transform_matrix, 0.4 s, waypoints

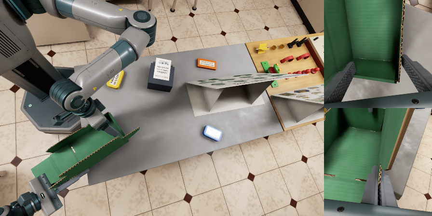R 662 -66 32, 12 83 -54, 99 -14 -1, 2. L 590 119 78, 25 8 -96, -97 4 -25, 100. Base. Camera 775 119 769, -11 30 -95, 70 70 14
right matrix: 0.083 0.989 0.119 0.662 0.533 -0.145 0.834 -0.066 0.842 -0.006 -0.539 0.032; gripper: 0.002
left matrix: -0.015 -0.967 0.253 0.590 -0.996 0.037 0.085 0.119 -0.091 -0.251 -0.964 0.078; gripper: 0.100
base: 0.000 0.000 0.000

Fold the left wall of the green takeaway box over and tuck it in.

right matrix: 0.079 0.990 0.117 0.662 0.539 -0.141 0.830 -0.065 0.838 -0.002 -0.545 0.032; gripper: 0.000
left matrix: -0.002 -0.961 0.276 0.592 -0.997 0.025 0.078 0.138 -0.081 -0.275 -0.958 0.082
